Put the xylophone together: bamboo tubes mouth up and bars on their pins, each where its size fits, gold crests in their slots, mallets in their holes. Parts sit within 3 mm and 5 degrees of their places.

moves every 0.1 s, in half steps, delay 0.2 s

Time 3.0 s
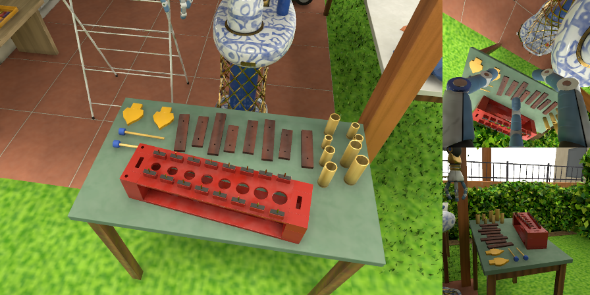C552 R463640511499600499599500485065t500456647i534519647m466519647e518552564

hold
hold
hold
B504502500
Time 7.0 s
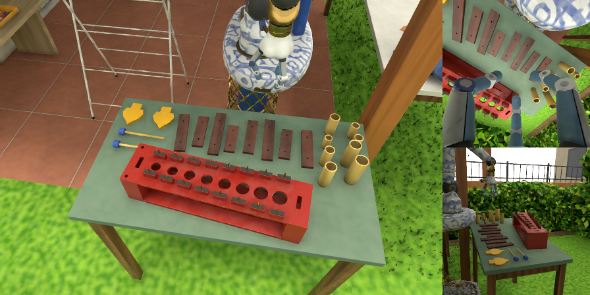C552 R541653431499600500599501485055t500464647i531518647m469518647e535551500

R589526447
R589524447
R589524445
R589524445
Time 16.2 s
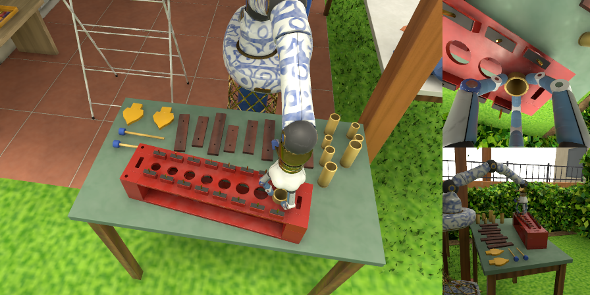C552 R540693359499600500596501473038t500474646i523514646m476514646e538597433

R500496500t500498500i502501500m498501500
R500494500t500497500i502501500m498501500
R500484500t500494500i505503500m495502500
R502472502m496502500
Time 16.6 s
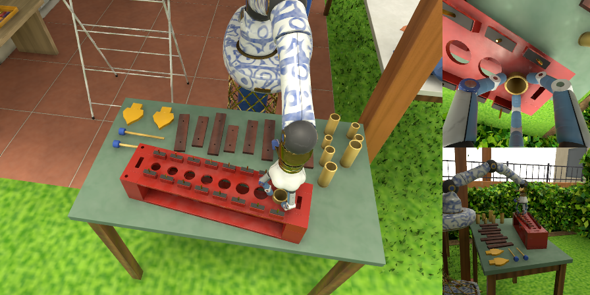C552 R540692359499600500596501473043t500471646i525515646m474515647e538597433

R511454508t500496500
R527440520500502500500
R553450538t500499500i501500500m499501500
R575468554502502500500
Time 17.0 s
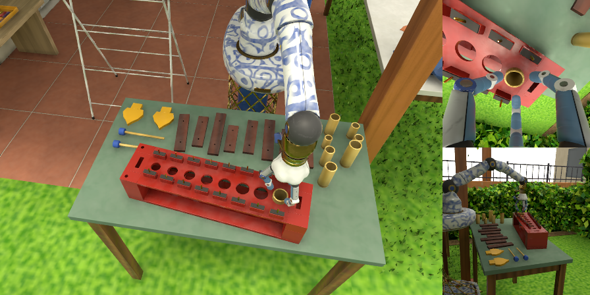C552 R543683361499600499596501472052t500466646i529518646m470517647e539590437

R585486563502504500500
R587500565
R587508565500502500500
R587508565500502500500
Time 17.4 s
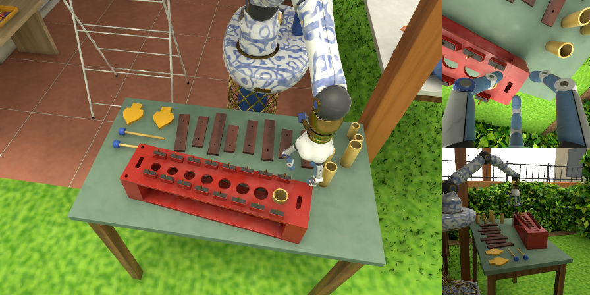C552 R561679374499600499595501470053t500465646i530517646m470518647e547580446

R589508565502504498500
R587508565502504498500
R587508565
R589508565500502500500
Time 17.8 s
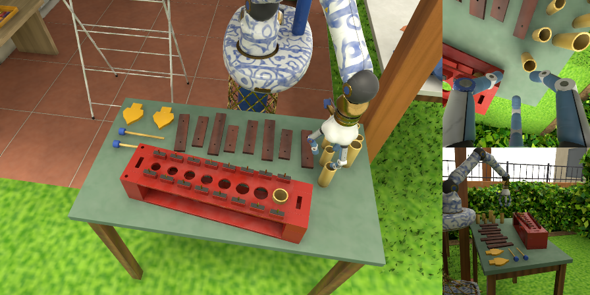C552 R580681388499600499595500468053t500465646i530517646m470518647e555575453

R587510565500504500500
R583514562
R571528551500502498500
R553540540
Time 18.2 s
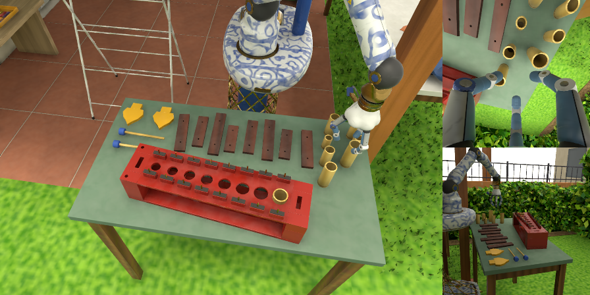C552 R600683402499600499594500466053t500465646i530517646m470518647e564574459

R530536523
R512526511
R502514502
hold
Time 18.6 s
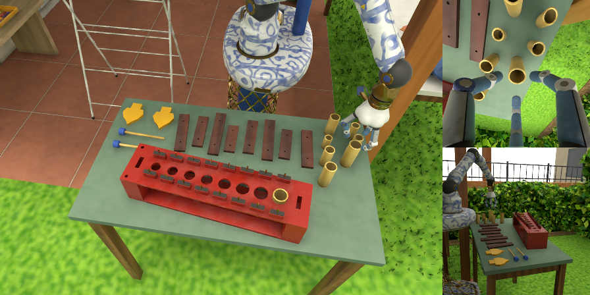C552 R608691408500600499594500465053t500465646i530517646m470518647e570577459

hold
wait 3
R500506500t500502500i498499500m502498500
R500514500t500501500
R500522498t500505499i494496498m507496498
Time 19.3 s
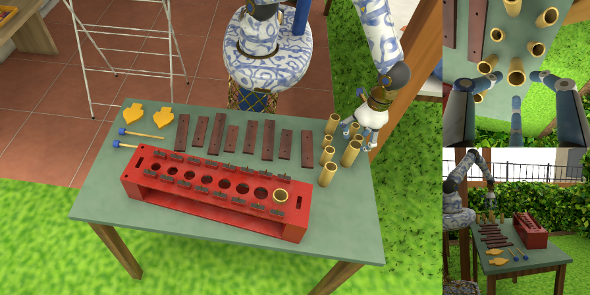C552 R608692408500600499594500465053t500465646i530517646m470518647e570578458

R500528500t500503500i498498500m503499500
R500526500t500503499i496498499m504498499
R500518500t500500501i500500501m499501501
Rt500502500i498499500m502498500
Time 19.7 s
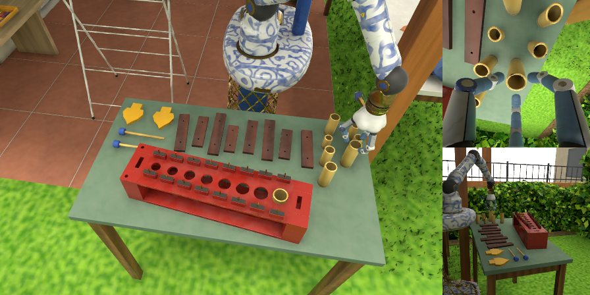C552 R608697408500600499594500465044t500469646i526515646m474515646e571580456

Rt500505499i494496498m507496498
R500500500t500500501i501501500m499501500
Rt500498501m497502501
Rt500499501i501501501m500500501
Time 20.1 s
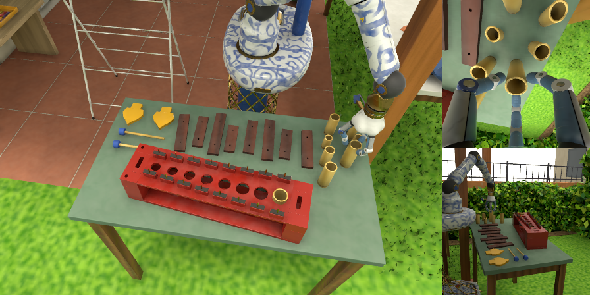C552 R608699408500600499594500465038t500472646i523513645m477513645e572581456

Rt500505498i494497499m507496498
Rt500509497i489493497m512493496
Rt500504500i498499500m502499500
Rt500501500i499499500m501499500
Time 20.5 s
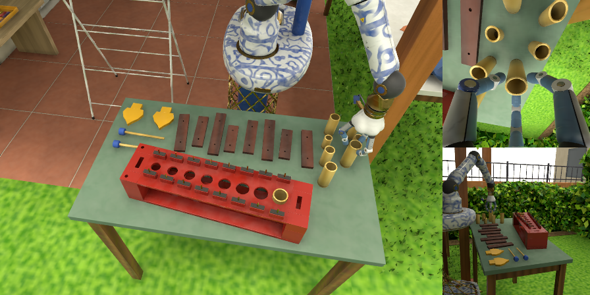C552 R608699408500600499594500465037t500473646i523513646m478513646e572581456

Rt500505499i494497498m506496498
Rt500509496i489493495m511493495
hold
hold
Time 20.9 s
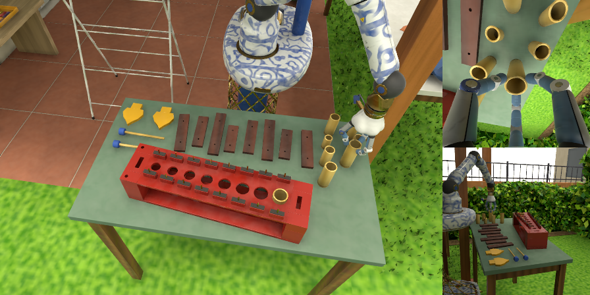C552 R608699408500600499594500465036t500473646i523513646m479512646e572581456

Rt500508497
hold
hold
R500488500
R498472500
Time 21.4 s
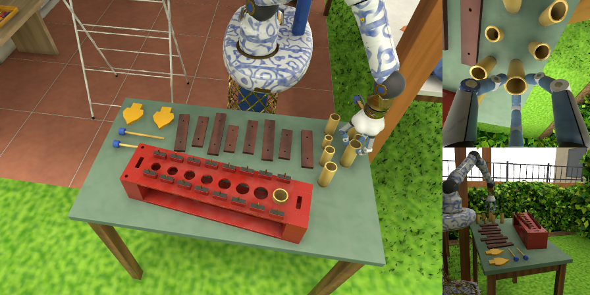C552 R608699408500600499594500465035t500474646i522513646m479512646e572581456

R492448498
R485428493e481464525
R469416483e470462525
R453414472500498500500e459466518
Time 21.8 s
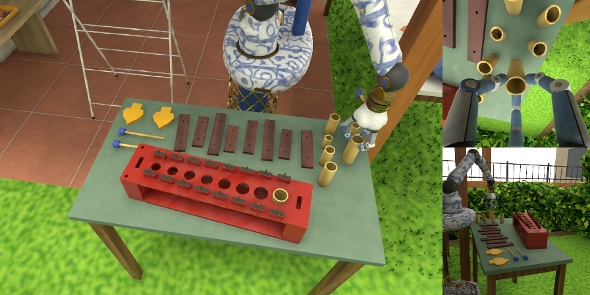C552 R606688407500600499594499465035t500474646i522513646m479512646e568575460

R436424462
R423436456502498500500
R416450452
R412460449500498500500
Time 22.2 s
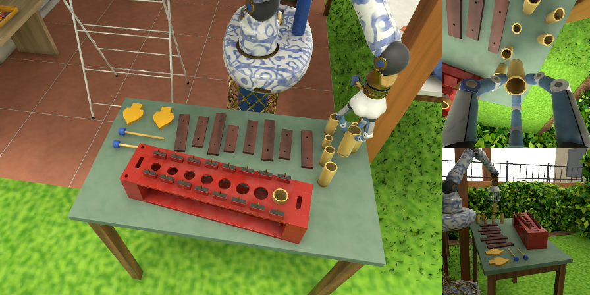C552 R593671399501600499594499466035t500474646i522513646m479512646e559569462

R411464449500496502500
R409468448
R409470446500498500500
R407468446500498500500
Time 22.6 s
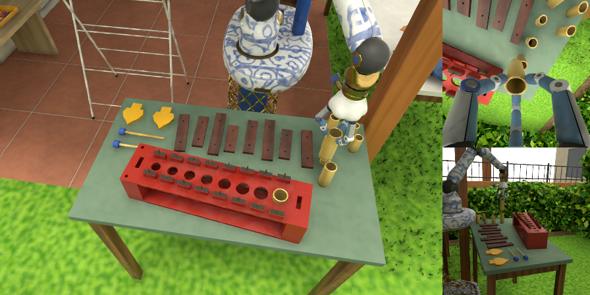C552 R573663388500600499595500468035t500474646i522513646m479512646e550568460

R409468448
R409470448500498502500
R409474446500496500500
R409478446
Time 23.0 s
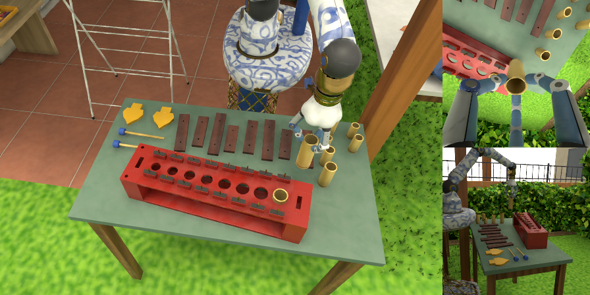C552 R552656377500600500595500470035t500474646i522513646m479512646e542571454

R409498448
R414524452498498502500
R438548465
R463562480
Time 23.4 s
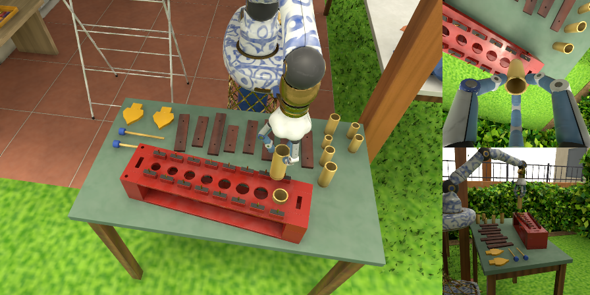C552 R532656365500600500596500472035t500474646i522513646m479512646e533579445

R485554493
R496534497
R500514500
hold
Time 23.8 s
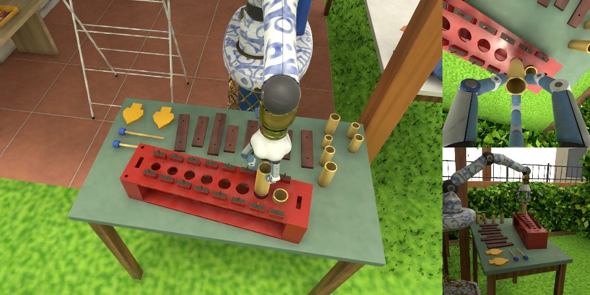C552 R527667362500600500596500472035t500474646i522513646m479512646e531584441

hold
R500500500
hold
hold
hold
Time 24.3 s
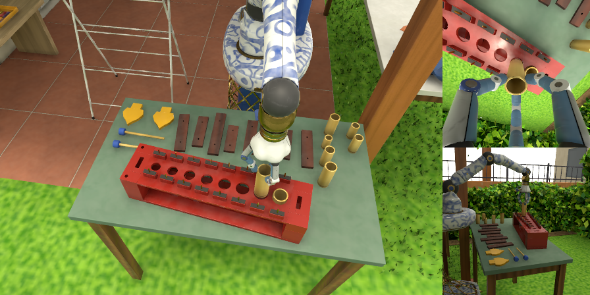C552 R527668362500600499596500472035t500474646i522513646m479512646e531584441

R502504500502498500500
R502512498
R500516498502500500500m510495496
R500518500
R500534500
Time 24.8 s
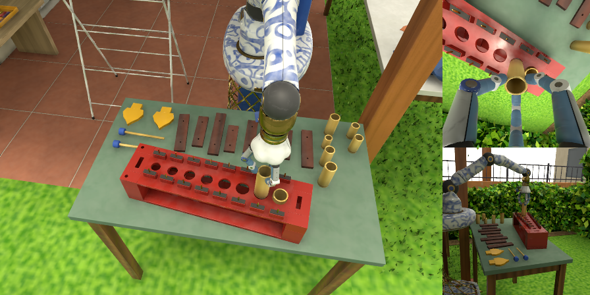C552 R527670362499600501596501473035t500474646i522513646m479512646e531586440

R500552500
R500560500
R500560500e507520485
R500560500
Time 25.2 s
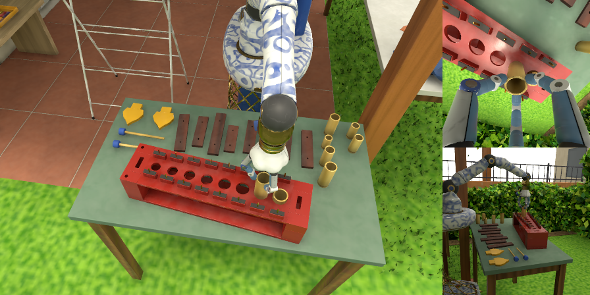C552 R527680362499600501596501473035t500474646i522513646m479512646e531589438

R502556500
R500538502
R500518502
R500506502
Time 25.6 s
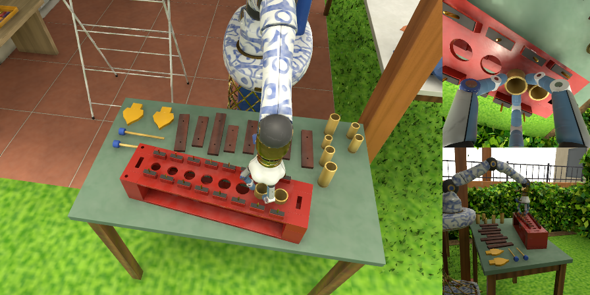C552 R527692362499600501596501473035t500474646i522513646m479512646e532594435

hold
hold
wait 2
R500500500t500504499i495496498m505497498
R500502500t500499500i499500500m501500500
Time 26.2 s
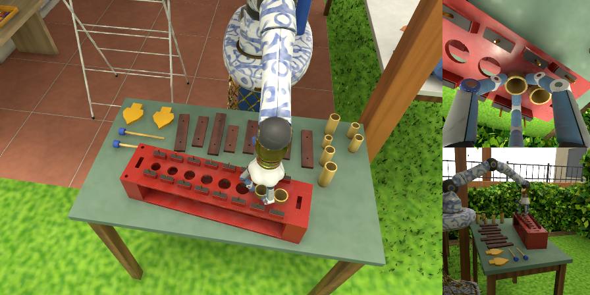C552 R527692362499600501596501473035t500474646i522513646m479512646e532594435

Ri501501500m499501500
R500498500t500499500i501501500m498501500
R500494500t500498500i502501500m498501500
R500492500t500497500i502501500m498501500
R500486500t500495500i504502500m495503500
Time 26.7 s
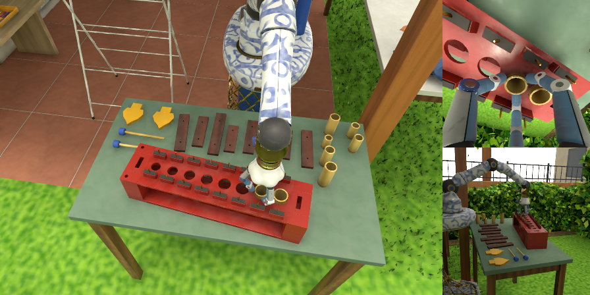C552 R527693362499600501596501473039t500472646i524514646m478513646e532594435

R500476500i504502500m494503500
R507456504
R518438510500502500500
R545438521
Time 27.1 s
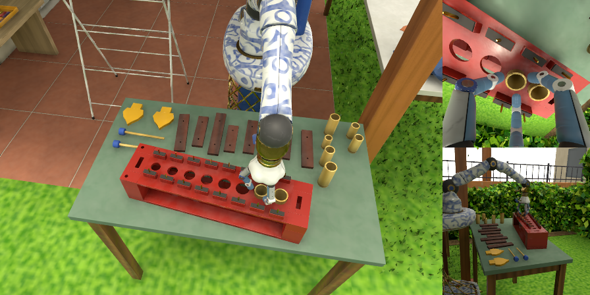C552 R528688362499600501596501472048t500467646i528516646m473516646e532591436

R571452533500502500500
R588474541500504500500
R595494544m500500501
R595506544502504500500
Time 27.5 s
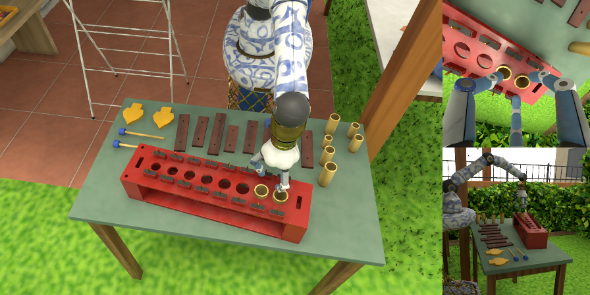C552 R539677367499600499596501471051t500467646i529516646m471517646e539581443

R595512544502504500500
R595514544500504498500
R593516546
R591524543500502500500
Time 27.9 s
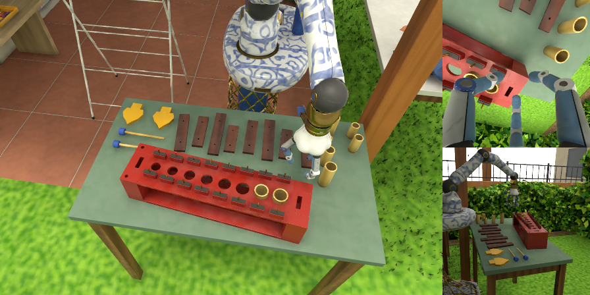C552 R561678377499600500595501468051t500467646i529516646m471517647e549577448

R586536540500504500500
R565550530e540516502
R541554519
R520544510500502498500
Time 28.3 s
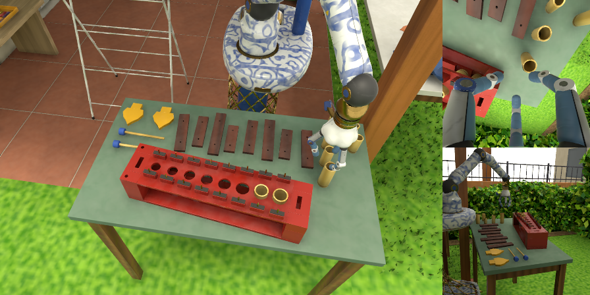C552 R580685386500600499594500465051t500467646i529516646m471517647e558579450

R507528506
R500514502
hold
hold
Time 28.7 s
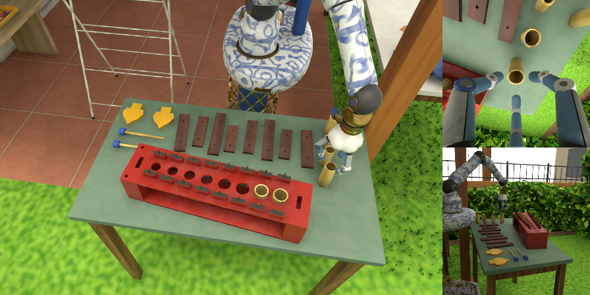C552 R584694388500600500594500465051t500467646i529516646m471517647e560582449

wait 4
R500498498
hold
hold
hold
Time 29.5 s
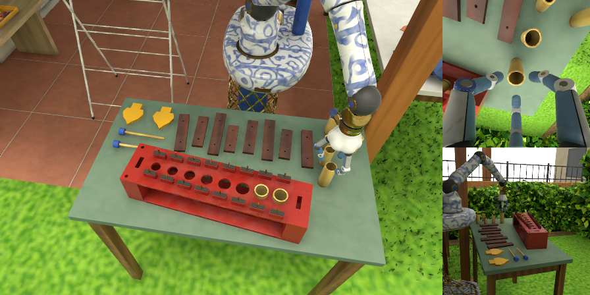C552 R584694388500600499594499465051t500467646i529516646m471517647e560582449

R500506500t500504501i497498501m503498500
R500514500t500502499i496498499m505497498
R500524498t500501500i499500500m502499499
R500530500t500502499i498499499m503498499
R500526500t500506499i494497498m506496498
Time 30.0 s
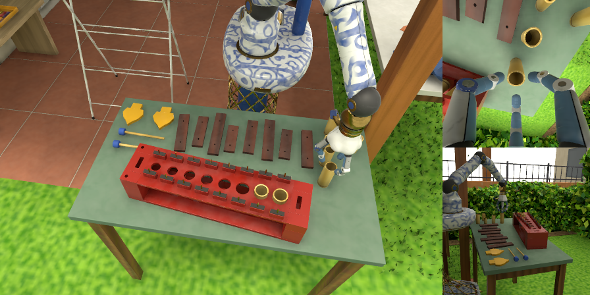C552 R584696388500600500594500465045t500469646i526515646m474515646e561584447

R500516500t500499500i500500501m499500500
R500508500t500502499i496498499m504498499
Rt500498501i503501501m497502501
Ri502501501m498502501
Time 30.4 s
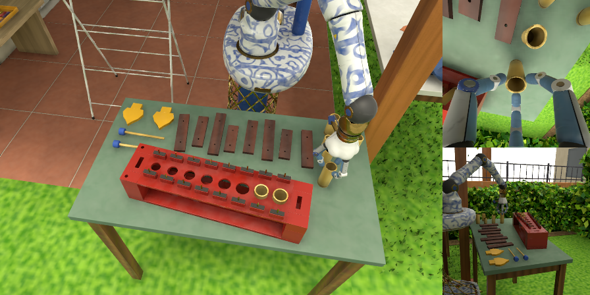C552 R584701388500600500594500465039t500471646i524514646m477513645e561586446

hold
Rt500501501i499499501m501500501
Rt500504500i496498500m503498501
Rt500505500
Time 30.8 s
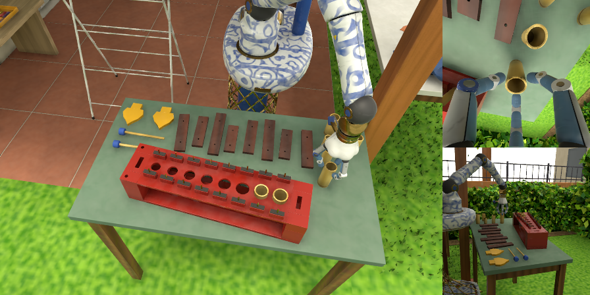C552 R584701388500600500594499465043t500470646i525515647m475515646e561586446

Rt500505500i495497500m504497500
Rt500500501i500499500m505497500
Rt500499500m502499500
Rt500505498i495497498m505497498
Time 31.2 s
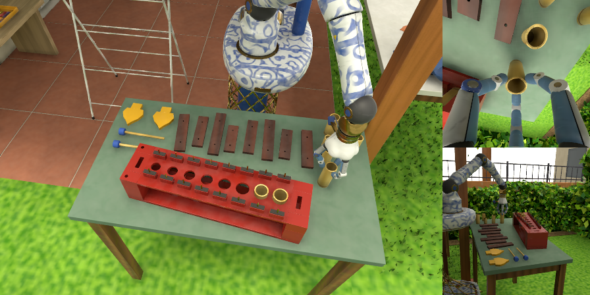C552 R584701388500600500594499465035t500474647i522513647m478512647e561586446

Rt500509497i489495496m508496496
Rt500509497m508495496
hold
Ri491494496
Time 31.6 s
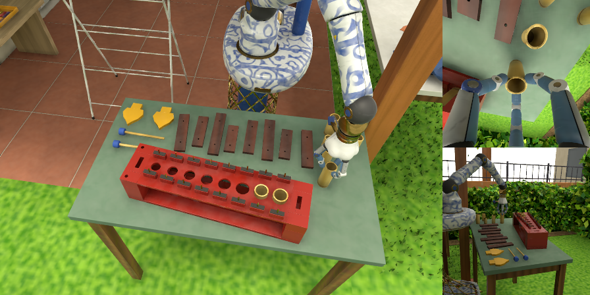C552 R584701388500600500594499465033t500475647i522513647m480512647e561586446

hold
hold
R500488500
R500474500
R496456499
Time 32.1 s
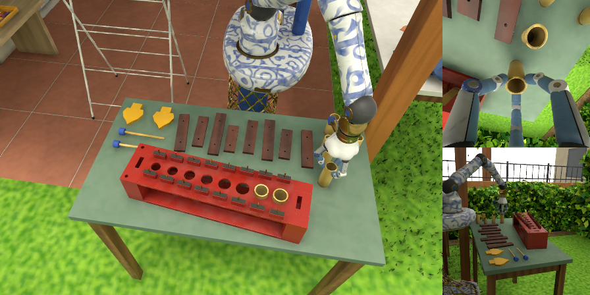C552 R584700388500600500594499465033t500475647i521513647m480512647e561585446

R492438498500498500500
R482420496
R469410492500498502500
R454412484t500508497i490493496m509495496
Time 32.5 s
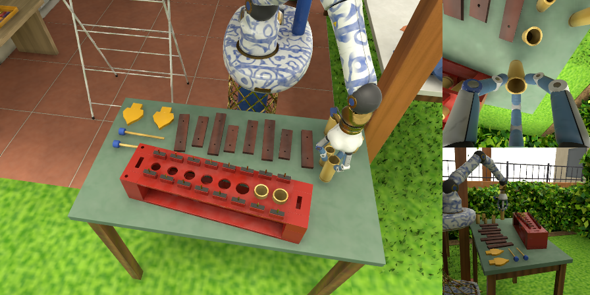C552 R582687387500600499594499466033t500475647i521513647m480512646e558578451

R443420480500498500500t500509497i489492495m510494496
R431428478t500510496i488491494m511493495
R423436476502498500500
R419446475502496500500
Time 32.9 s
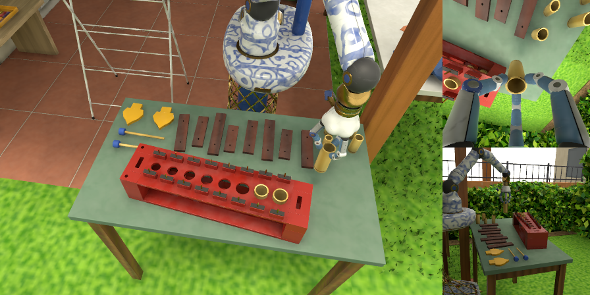C552 R570669383500600498594499467033t500475647i522512647m480512646e550571455

R416456472
R412460472500498500500
R408462471t500507497i491494496m507496497e471504492
R408468471500498502500
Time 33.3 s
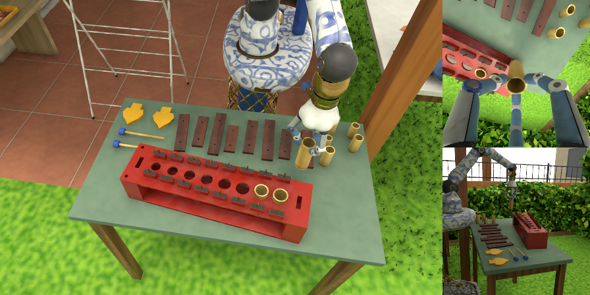C552 R551658377500600499595499469032t500475647i522512646m480512646e541570455

R408472471500496502500
R404484470
R406500470500498500500
R418528473
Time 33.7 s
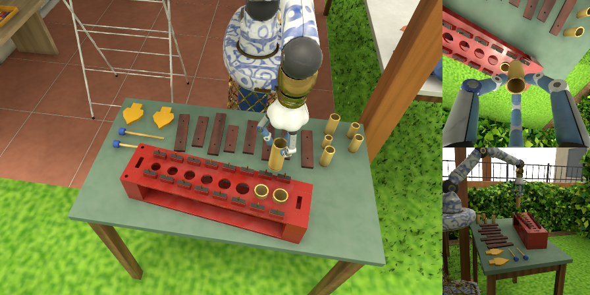C552 R530652371500600499596500471033t500475646i522512646m480512646e534573451

R431552478t500509497i490493496m508495496
R454564486t500510496i489493495m509494495
R476566495500498502500t500511496i488492494m510493495
R492548498
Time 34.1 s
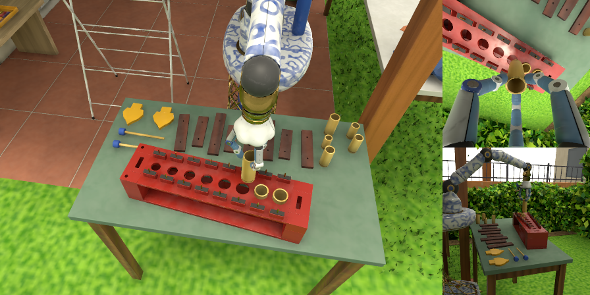C552 R515662366500600500596500471033t500475646i522512646m480512646e527580445

R498530500
R500514500498500500500t500509497i490493496m508495497
Rt500507498i492494497m506496498
hold
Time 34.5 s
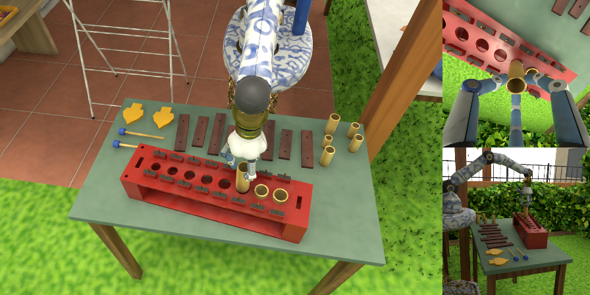C552 R514670366500600499596500473032t500475646i521512646m480511646e527582443

Rt500508497
Rm507496497
hold
hold
R500502500502500500500
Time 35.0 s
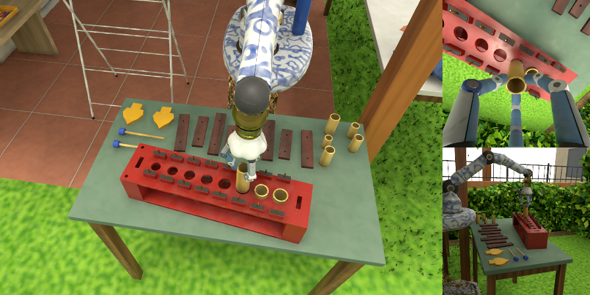C552 R514670366500600499596500473033t500475646i522512647m480512646e527582443

R502506500
R502512500502500500500
R500518500
R500532500
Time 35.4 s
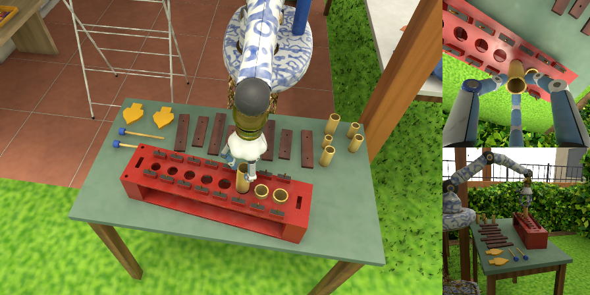C552 R514671366500600500596501472033t500475646i522512647m480512646e527583442

R500548500
R500556500
R500556500
R500554500t500509497i490493496m507495497
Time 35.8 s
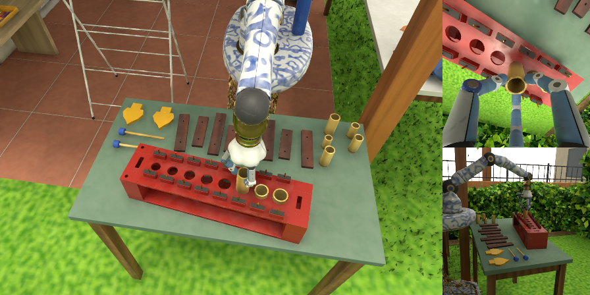C552 R514679366499600501596501473033t500475646i522512647m480512646e526587439

R500550500t501510496i489492495m509494496
R500536500t500509497i490493495m507495497
R500518500t500508497i491493496m506496498
hold
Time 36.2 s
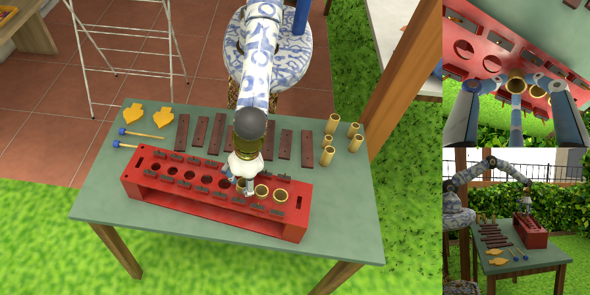C552 R514691366499600501596501473033t500475646i522512647m480512646e526591437

hold
hold
hold
hold
R500502500t500504499i496497499m503498499
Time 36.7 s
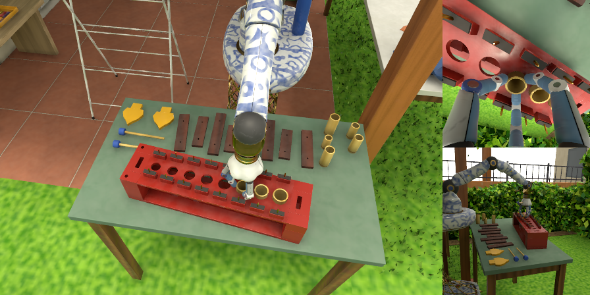C552 R514692366499600501596501473033t500475646i521512646m479512647e526592436

Rt500501500i499500500m501500500
Rt500499500i501500500m499500500
R500498500t500498500i501500500m498501500
R500496500t500498500i502501500m498501500
R500494500t500497500i502501500m497502500
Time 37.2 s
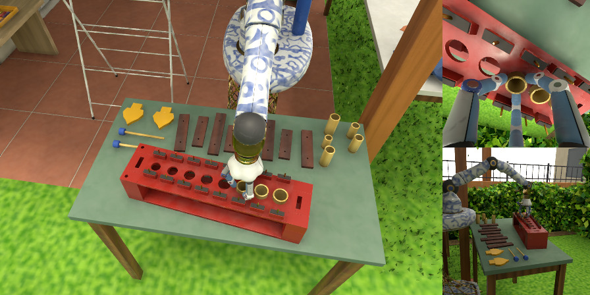C552 R514692366499600501596501473036t500473647i523513647m478512647e526592436

R500486502t500494500i505503500m494504500
R502474502t500495500
R509454508
R521440519
